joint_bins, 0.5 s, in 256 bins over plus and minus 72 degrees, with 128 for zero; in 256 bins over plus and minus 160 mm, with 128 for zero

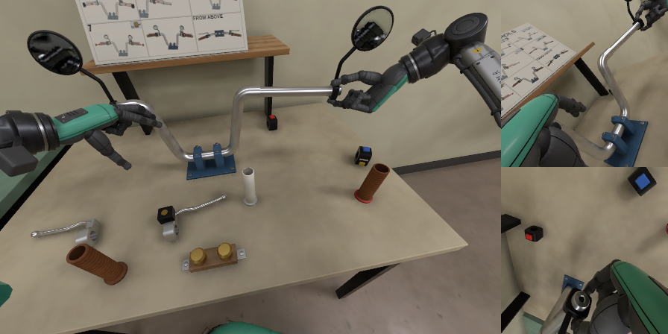R joints 85 23 -41 53 -84 90 -66, 666 -64 255, 0 100 -6, 6 -6 -100, 19, tips 13 23 124, 14 69 125, 6 45 63, -10 43 56, -22 42 51. L joints 80 125 -71 138 118 -18 -20, 423 350 220, 44 -16 -89, -83 30 -47, 96, tips 15 10 124, 24 -103 125, 7 -103 125, -10 -40 66, -22 -39 60. Torso joints 192. Base. Head 14 34. Camera 169 22 460, 68 20 -71, 24 -97 -5

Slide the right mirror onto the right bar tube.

122 134 129 144 126 119 141 10 128 128 128 128 128 128 128 128 128 128 128 128 128 128 128 128 128 128 128 128 128 128 255 128 128 128 128 128 128 128 128 128 128 128 128 128 128 128 128 128 128 128 128 128
